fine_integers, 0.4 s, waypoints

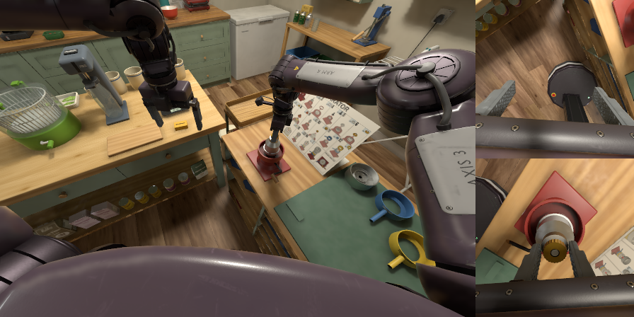R 621 -90 200, 0 0 -100, 98 -19 0, 39. L 461 223 374, 0 0 -100, 0 -100 0, 110. Base. Camera 129 10 691, 58 7 -81, 12 -99 0
62085,-8969,19990,-24236,-19975,-34,3898,46146,22295,37354,31409,2,-37,11000,0,0,0

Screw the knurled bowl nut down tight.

62090,-8975,19973,-13885,-28173,-12,3897,46141,22301,37354,31417,4,-28,11000,2,6,0
